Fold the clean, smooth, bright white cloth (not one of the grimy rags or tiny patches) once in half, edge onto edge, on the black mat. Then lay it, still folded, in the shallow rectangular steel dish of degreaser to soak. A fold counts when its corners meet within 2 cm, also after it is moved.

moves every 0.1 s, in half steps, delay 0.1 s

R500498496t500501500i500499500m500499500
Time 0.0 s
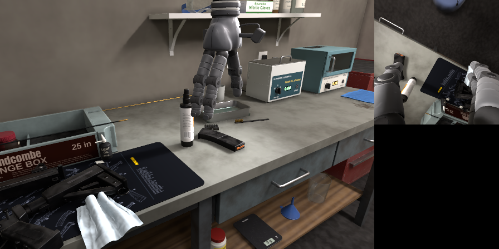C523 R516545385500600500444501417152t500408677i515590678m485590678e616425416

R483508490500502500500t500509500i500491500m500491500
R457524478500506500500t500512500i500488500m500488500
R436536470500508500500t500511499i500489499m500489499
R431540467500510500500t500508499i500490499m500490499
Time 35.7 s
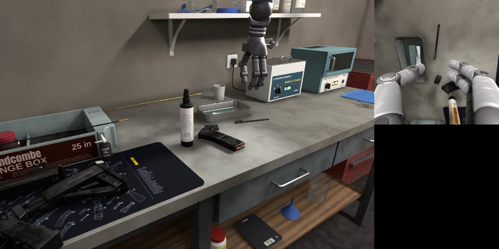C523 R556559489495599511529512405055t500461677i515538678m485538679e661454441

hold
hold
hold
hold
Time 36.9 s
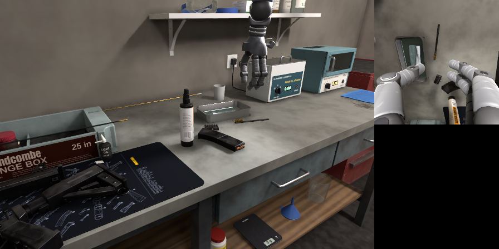C523 R556559489495599511529512405055t500461677i515538678m485538679e661454441

done
